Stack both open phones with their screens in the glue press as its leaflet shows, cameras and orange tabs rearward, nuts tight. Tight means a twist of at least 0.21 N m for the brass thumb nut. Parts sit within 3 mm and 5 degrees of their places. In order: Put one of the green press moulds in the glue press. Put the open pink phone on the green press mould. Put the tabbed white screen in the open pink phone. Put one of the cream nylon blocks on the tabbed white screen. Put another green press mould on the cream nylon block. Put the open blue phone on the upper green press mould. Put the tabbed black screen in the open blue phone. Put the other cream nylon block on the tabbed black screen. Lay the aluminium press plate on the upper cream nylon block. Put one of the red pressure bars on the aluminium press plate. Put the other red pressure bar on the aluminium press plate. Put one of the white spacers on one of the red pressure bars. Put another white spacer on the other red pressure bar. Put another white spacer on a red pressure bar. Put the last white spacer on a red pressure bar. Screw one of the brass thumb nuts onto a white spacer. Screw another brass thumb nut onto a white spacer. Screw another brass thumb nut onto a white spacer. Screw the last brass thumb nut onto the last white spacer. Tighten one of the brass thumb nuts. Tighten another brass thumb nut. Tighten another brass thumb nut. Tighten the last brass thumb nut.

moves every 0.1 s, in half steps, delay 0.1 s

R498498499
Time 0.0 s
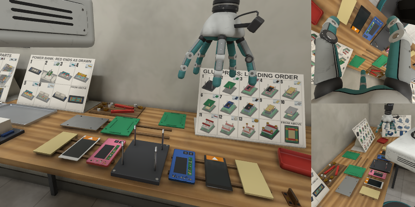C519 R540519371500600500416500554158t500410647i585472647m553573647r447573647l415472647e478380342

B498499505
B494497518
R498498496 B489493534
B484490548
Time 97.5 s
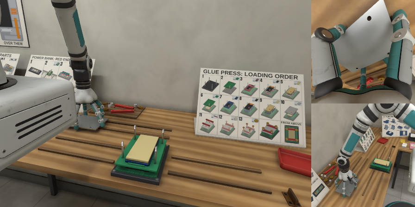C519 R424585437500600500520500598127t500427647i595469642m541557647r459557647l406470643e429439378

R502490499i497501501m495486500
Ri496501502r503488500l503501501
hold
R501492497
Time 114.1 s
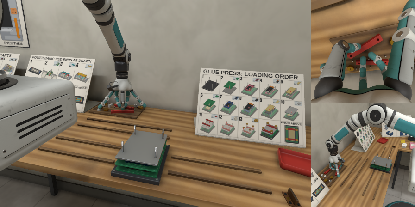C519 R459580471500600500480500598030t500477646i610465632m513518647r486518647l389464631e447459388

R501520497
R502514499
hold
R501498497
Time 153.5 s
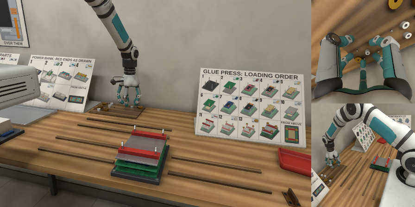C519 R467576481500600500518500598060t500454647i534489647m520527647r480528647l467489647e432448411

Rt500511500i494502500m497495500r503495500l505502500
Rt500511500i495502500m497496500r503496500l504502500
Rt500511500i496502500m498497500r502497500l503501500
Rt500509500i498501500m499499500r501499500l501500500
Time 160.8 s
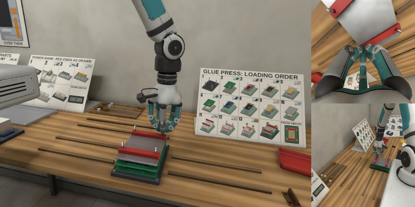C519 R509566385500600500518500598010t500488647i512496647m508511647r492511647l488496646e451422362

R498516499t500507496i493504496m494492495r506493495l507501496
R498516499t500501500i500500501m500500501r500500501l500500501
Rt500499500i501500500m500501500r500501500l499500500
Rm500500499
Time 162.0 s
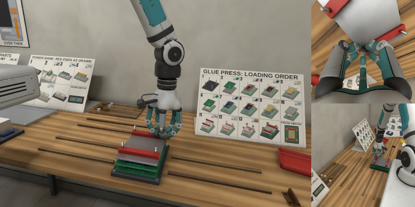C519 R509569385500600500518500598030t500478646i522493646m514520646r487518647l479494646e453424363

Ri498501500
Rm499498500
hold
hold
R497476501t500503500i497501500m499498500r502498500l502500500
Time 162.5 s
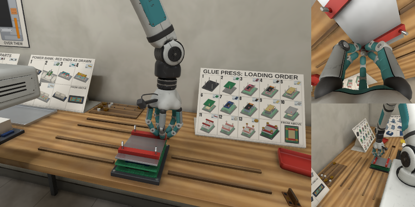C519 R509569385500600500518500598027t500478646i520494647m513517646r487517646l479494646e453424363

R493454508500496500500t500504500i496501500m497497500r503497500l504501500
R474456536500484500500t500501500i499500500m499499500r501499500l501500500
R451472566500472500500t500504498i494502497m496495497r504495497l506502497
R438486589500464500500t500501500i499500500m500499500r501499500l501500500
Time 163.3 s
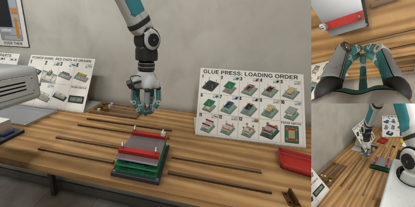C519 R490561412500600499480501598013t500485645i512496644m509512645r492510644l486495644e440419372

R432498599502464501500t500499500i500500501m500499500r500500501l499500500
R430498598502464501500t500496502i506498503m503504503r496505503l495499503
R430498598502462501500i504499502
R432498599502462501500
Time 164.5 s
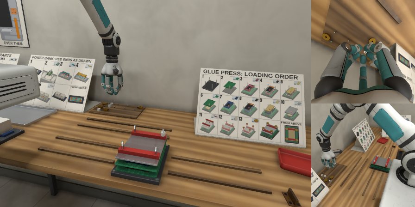C519 R445563478500600499413500549018t500483647i516495646m510514647r490514646l484495646e420432404

R463548555502480501500
R478550533
R490542513
R499522502503500499500
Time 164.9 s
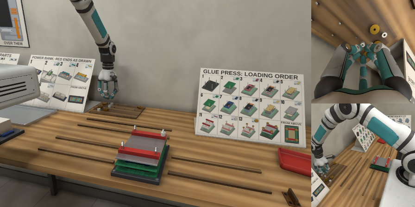C519 R437573489500600499408500538018t500483647i516495646m510514647r490514646l484495646e417443414

hold
R502498497
hold
hold
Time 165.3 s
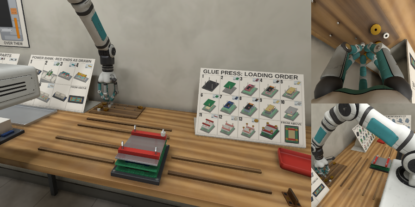C519 R437575489500600500407500538018t500483647i516495646m510514647r490514646l484495646e417445415

R501498498
R501502498501504503500t500498500i503499500m502502500r498502500l497499500
R502508497504510505500
R505512496505514508500
R504514498507516509500
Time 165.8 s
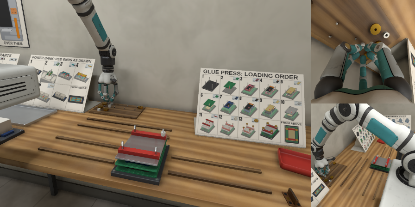C519 R437576489498600502409498541021t500481647i518494646m511515646r489515646l482494646e418446415

R504514498507516509500
R503512495505514508500
R502512497504510505500
R499514497
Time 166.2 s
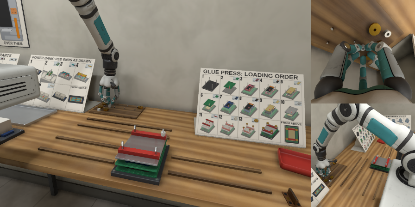C519 R438579489493600506415490551023t500481647i519494646m512516647r488516646l481494646e421447415

R499514497
R501512498
R501508498
R501504498
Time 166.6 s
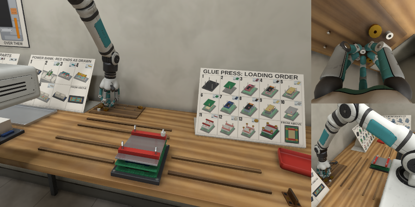C519 R438583489492599507416489553023t500481647i519494646m512516647r488516646l481494646e421449415

R501502498
R499500497498500499500
R500500496496500495500
R499500495495500492500
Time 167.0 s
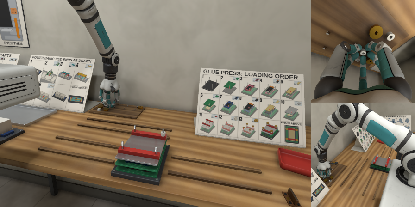C519 R438584489492599507416490553023t500481647i519494646m512516647r488516646l481494646e421449416

R499502495493500491500
R500502493491500492500
R501500494492500493500
hold
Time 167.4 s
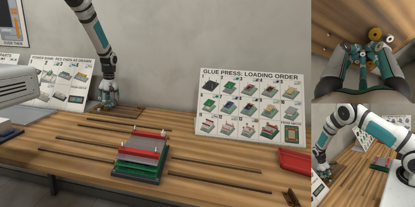C519 R438585488498600501415498553023t500481647i519494646m512516647r488516646l481494646e419450417

hold
hold
Rt500504500i497501500m498497500r502498500l503501500
Rt500505500i495501500m497496500r503497500l504501500
Rt500505500m497496500r503496500
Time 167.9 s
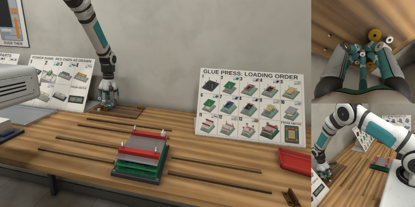C519 R438585488500600500415500553022t500481647i519494647m512515647r488516646l481494646e419451417

Rt500505500i495502500m497496500r503496500l504501500
Rt500505500i495502500m497496500r503496500l504501500
Rt500500499i495502500m496496500r500500499l504501500
Rt500502499i498501499m498498499r501498499l501500499
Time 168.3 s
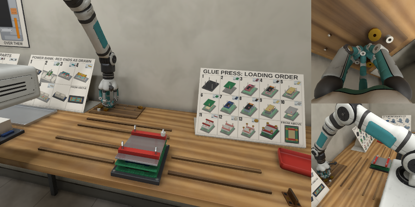C519 R438584488500600500415500553013t500487648i513496647m509511647r491513647l485495647e419451417

Rt500507496i493502495m495494495r505493495l507502496
Rt500511494i488504492m492489491r509488492l512504492
Rt500513493i485505490m491486489r510486490l516505490
R501496498i486504492m491487491l515505491
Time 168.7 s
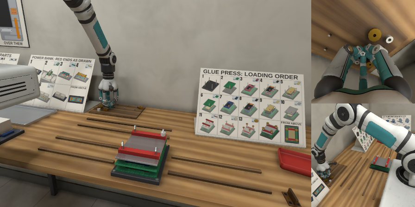C519 R438585488500600500415500553011t500487647i511496646m507510647r491512647l486495646e419451417

R501490498m492487491r509486491
R501484498t500511494i487504492
R499476497
R499478497
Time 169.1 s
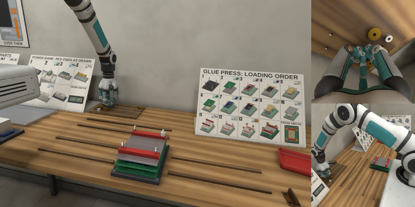C519 R438583488500600500415500553010t500488647i511496646m507510646r492512646l486496646e419449417

hold
hold
hold
R502474497
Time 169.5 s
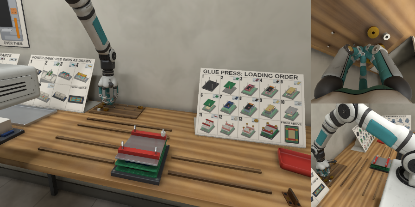C519 R438580488500600500415500553010t500488647i511496646m507510646r492512646l486496646e418448416

R503446490
R509426473
R515418455
R522424432
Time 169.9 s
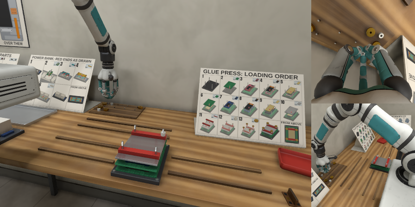C519 R439568484500600500415500553010t500488647i511496646m507510646r492512646l486496646e418440411

R528440414
R532458403
R536474398i487505492r508486491
R537486396
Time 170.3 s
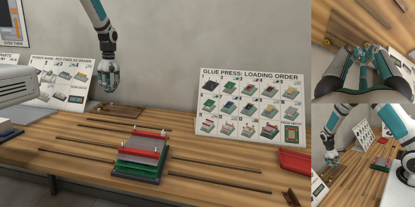C519 R445556465500600500415500553010t500488647i511496646m507510646r492512646l486496646e419425397

R536494393
R534498392
R536498393
R536498393
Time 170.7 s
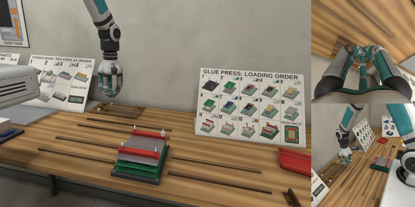C519 R453555441499600500415499553010t500488647i511496646m507510646r492512646l486496646e421416384

R536498393
R533498394
R533500394m493487491r506485491l515505491
R536500393
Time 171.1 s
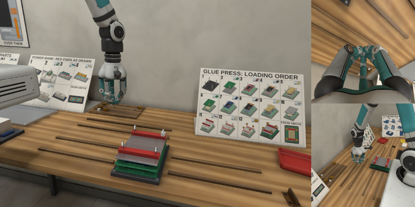C519 R461555418499600500415499553010t500488647i511496646m507510646r493512646l486496646e423411373

R536498393
R535498395
R535500395
R534500397
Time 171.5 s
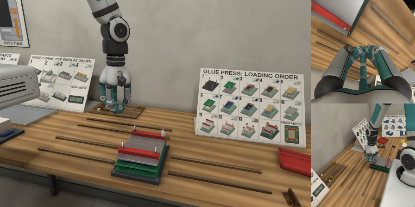C519 R469555394499600501415499553010t500488647i511496646m507510646r492512646l486496646e424408362

R534498399
R531498405
R529500412
R524500428t499512493i488505492m493487492r505485491
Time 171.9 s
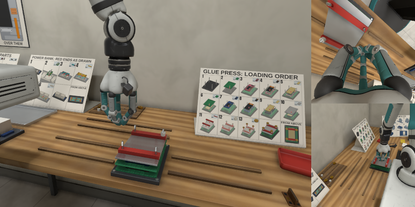C519 R476555373499600501415499553010t500488647i511496646m507510646r492512646l486496646e426407353

R517500447
R509498473
hold
hold
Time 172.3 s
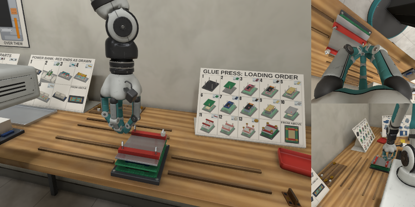C519 R479555363499600500415499553010t500488647i511496646m507510646r492512646l486496646e428406349

hold
hold
R500500500
hold
R501500503
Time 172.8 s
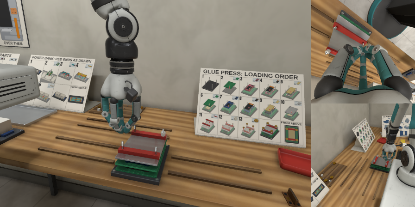C519 R479555363500600500415500553010t500488647i511496646m507510646r492512646l486496646e428406349

hold
R500500500
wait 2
R497518498t499512493i489504493m494487492r505484491
R493536496
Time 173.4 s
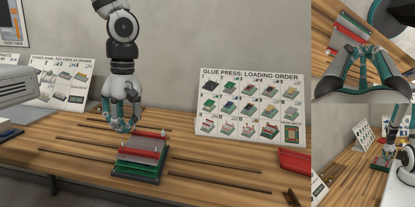C519 R479556364500600500415500553010t500488647i511496646m507510646r492512646l486496646e428407349

R495534497t499512493l516505490
R498522499501500498500t499512493
R500516500t499512493
R498514499t499512493
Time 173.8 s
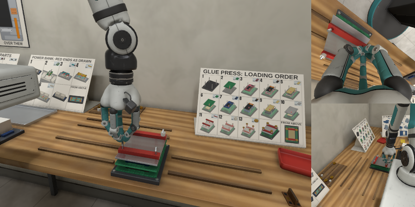C519 R479562363500600500415500553010t500488647i511496646m507510646r492511646l486495646e434409351

R500516500t499512493
R500520500t499512493
R498522499t499512493l516506490
R498518499t499509495i492503495m496490494r504489494l512504493
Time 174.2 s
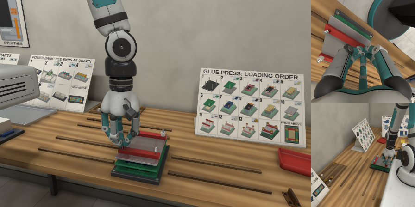C519 R479567363500600500415500553010t500488647i511496646m507510646r492511646l486495646e438411352

R500510500t500503498i497501498m498497498r501496498l504501498
Rt500499500i501500500m500501500r499500500l500499500
Rr499500500l499500500
Rt500499500m501500500r499500500
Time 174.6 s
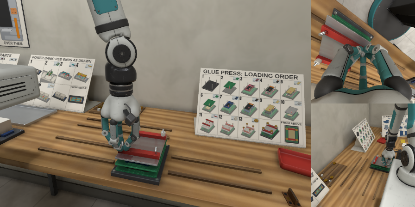C519 R479569363500600500415500553012t500486647i512496646m507511647r491513647l485495646e440413352

Ri501500500m501500500r499500500l499500500
Rt500497500i503499500m502502500r498502500l497499500
Rt500492499i507498499m505506499r496505499l493498499
Rt500491499i507498500r495506499
R498500499t500493500m503504500r497504500l497499500
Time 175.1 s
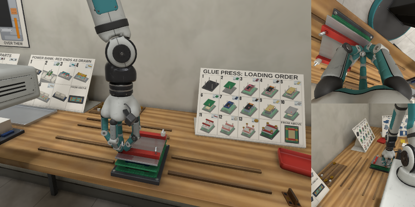C519 R479569363500600500415500553018t500483647i515495646m509513646r489515647l482494646e440413352

Rt500499501r500501501l500500501
Rr501499501
Rt500502500
hold
hold
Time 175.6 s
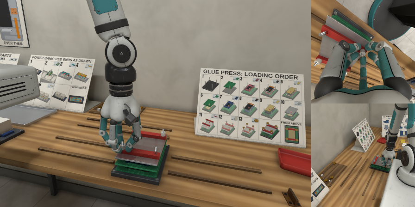C519 R479569363500600500415500553027t500478647i520493646m512517646r487518647l479493647e440413352

R497478510t500501500r501499499
R493456524t500503499i496501498m497496498r503495497l505502498
R481456559t500507497i491503495m494492495r507491495l510503495
R471470595t500501500i500500501m500500501r500500501l501500500
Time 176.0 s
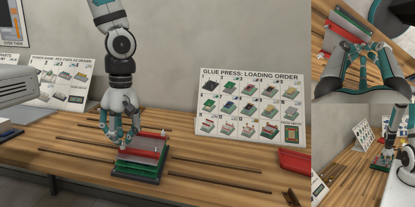C519 R478563367500600500415500553022t500481646i518494645m511515646r489515645l482494646e435410352

R466486615i501500501m501501501r499501501l499500501
R464496623t500502499i497501499m498497499r501498499l503501499
R463500625t500499501i501500501m501501501r499501501l498499501
R463500625r498502501
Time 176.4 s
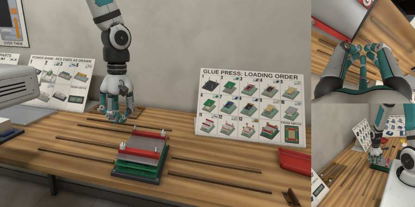C519 R470561393501600499415501553016t500483645i515495644m509513645r491512645l485495645e429409362

R465498626r498503502
R465498626
R463500625
R463500625
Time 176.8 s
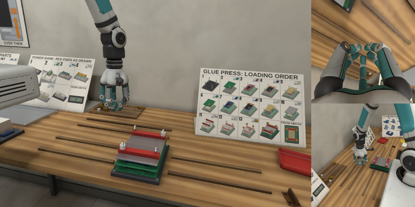C519 R462560421501600499415501553021t500481647i517494646m511515646r489515646l482494646e426413374

R464500623
R464498623
R466498624
R464498623
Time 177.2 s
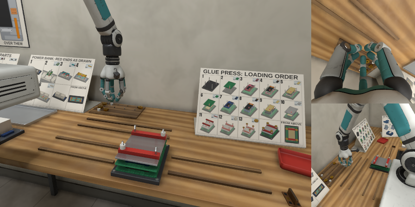C519 R454560448501600499415501553022t500481647i518494646m511515646r489515647l482494646e423419388

R464500623
R465502621
R467510613
R468520604
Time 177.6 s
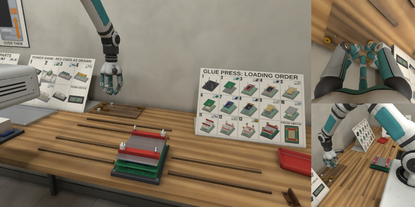C519 R446561476500600499415501553022t500481647i518494646m511515646r489515647l482494646e420430402

R474534590
R480548572
R488552544
R494546518
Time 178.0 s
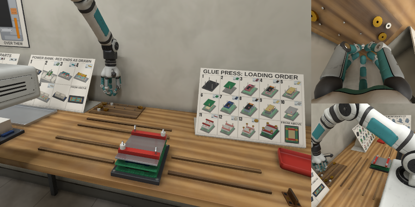C519 R440570495500600499415501553022t500481647i518494646m511515646r489515647l482494646e418445414

R501526503
hold
R501498498
hold
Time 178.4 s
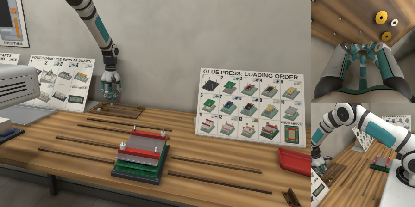C519 R440575496500600500415500553022t500481647i518494646m511515646r489515647l482494646e418451417

hold
hold
R502496497
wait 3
R503504499503498507500
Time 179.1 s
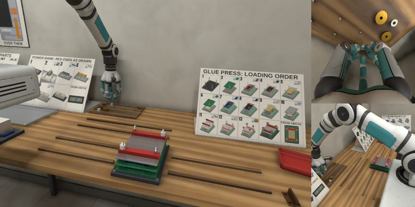C519 R440575496500600500415500553022t500481647i518494646m511515646r489515647l482494646e418450417

R502512501506498510500
R502516504507496511500
R502516504507496511500
R503514502507498509500
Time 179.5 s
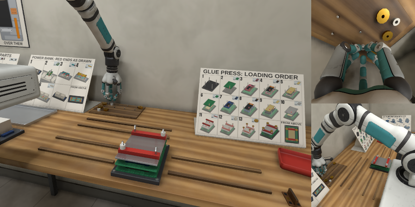C519 R440577497494600503415493552022t500481647i518494646m511515646r489515647l482494646e420452417

R502510501506498506500
R498510499
R499512497
R501512498502500501500
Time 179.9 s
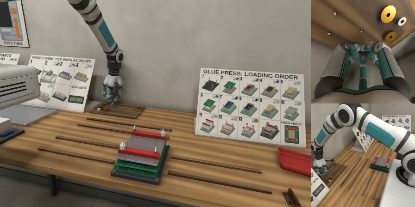C519 R440580498489599507414487550022t500481647i518494646m511515646r489515647l482494646e422454418

R501512498
R501508498
R501504498
R501500498498500499500
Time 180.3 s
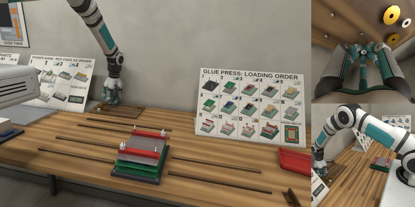C519 R440583498489599507414487550022t500481647i518494646m511515646r489515647l482494646e423456418

R502500497498500496500
R503500495495500492500
R504500493493500489500
R506502494491500488500
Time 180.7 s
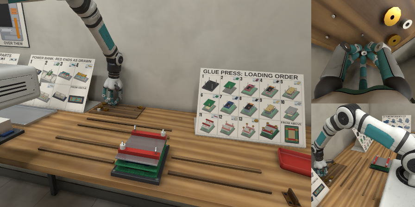C519 R440584497492600505414490550022t500481647i518494646m511515646r489515647l482494646e422456419

R506502494493500489500
R503500495497500493500
hold
hold
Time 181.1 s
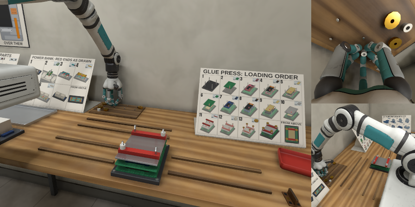C519 R441585497499600500414499550022t500481647i518494646m511515646r489515647l482494646e420457420

R501498498t500502500i499500500m499499500r501499500l500500501
Rt500505500i496501500m497496500r503496500l504501500
Rt500505500
Rt500505500i496501500m497496500r503496500l505502500
Rt500505500i496501500m497496500r503496500l504502500
